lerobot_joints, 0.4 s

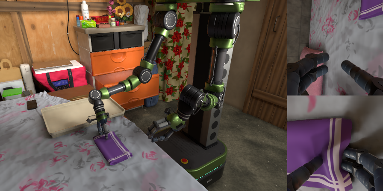R joints -1 22 61 49 -84 86, 594 -107 489, 0 15 -99, 0 -99 -15, 31, tips 0 -29 145, 12 23 146, -12 17 146. L joints 23 -6 125 18 -107 -28, 517 288 691, 82 -26 -51, -53 0 -85, 20, tips 0 19 146, 12 -18 146, -12 -18 146. Torso joints 368. Base. Camera 911 847 1192, -48 -77 -41, -85 53 0
{"right_j1.pos": -1.2, "right_j2.pos": 22.3, "right_j3.pos": 61.0, "right_j4.pos": 48.8, "right_j5.pos": -84.5, "right_j6.pos": 85.6, "right_grip.pos": 25, "right_thumb_x.pos": 0.0, "right_thumb_y.pos": -28.9, "right_thumb_z.pos": 145.2, "right_index_x.pos": 11.5, "right_index_y.pos": 22.6, "right_index_z.pos": 146.1, "right_middle_x.pos": -11.5, "right_middle_y.pos": 16.6, "right_middle_z.pos": 146.5, "left_j1.pos": 23.2, "left_j2.pos": -6.0, "left_j3.pos": 124.9, "left_j4.pos": 17.9, "left_j5.pos": -106.8, "left_j6.pos": -27.5, "left_grip.pos": 16, "left_thumb_x.pos": 0.0, "left_thumb_y.pos": 19.0, "left_thumb_z.pos": 145.6, "left_index_x.pos": 11.5, "left_index_y.pos": -18.2, "left_index_z.pos": 146.4, "left_middle_x.pos": -11.5, "left_middle_y.pos": -18.4, "left_middle_z.pos": 146.3, "t1.pos": 368.2, "forward.pos": 0.0, "left.pos": 0.0, "turn_left.pos": 0.0}

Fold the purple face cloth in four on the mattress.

{"right_j1.pos": -0.8, "right_j2.pos": 22.7, "right_j3.pos": 58.9, "right_j4.pos": 51.5, "right_j5.pos": -84.3, "right_j6.pos": 84.3, "right_grip.pos": 24, "right_thumb_x.pos": 0.0, "right_thumb_y.pos": -30.4, "right_thumb_z.pos": 145.4, "right_index_x.pos": 11.5, "right_index_y.pos": 23.7, "right_index_z.pos": 146.1, "right_middle_x.pos": -11.5, "right_middle_y.pos": 9.0, "right_middle_z.pos": 146.6, "left_j1.pos": 23.2, "left_j2.pos": -6.0, "left_j3.pos": 124.9, "left_j4.pos": 17.9, "left_j5.pos": -106.9, "left_j6.pos": -27.5, "left_grip.pos": 16, "left_thumb_x.pos": 0.0, "left_thumb_y.pos": 18.9, "left_thumb_z.pos": 145.7, "left_index_x.pos": 11.5, "left_index_y.pos": -18.4, "left_index_z.pos": 146.2, "left_middle_x.pos": -11.5, "left_middle_y.pos": -18.5, "left_middle_z.pos": 146.4, "t1.pos": 367.9, "forward.pos": 0.0, "left.pos": 0.0, "turn_left.pos": 0.0}
